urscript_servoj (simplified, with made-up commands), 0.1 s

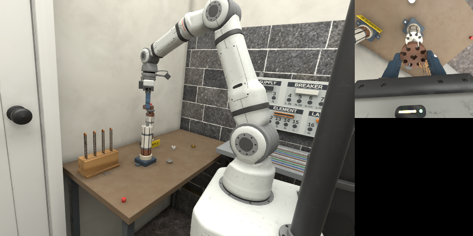R joints 17 19 96 0 65 -52, 554 -149 296, -1 1 -100, -57 82 1, 51. Torso joints 449. Base. Camera 42 585 450, 42 -88 -23, -89 -45 9
servoj([0.2957, 0.3388, 1.6752, 0.0074, 1.1399, -0.9103])
rq_move(137)
set_torso([0.449])
set_base([0.000, 0.000, 0.0000])

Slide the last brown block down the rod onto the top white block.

servoj([0.2934, 0.3442, 1.7106, 0.0055, 1.0866, -0.9075])
rq_move(145)
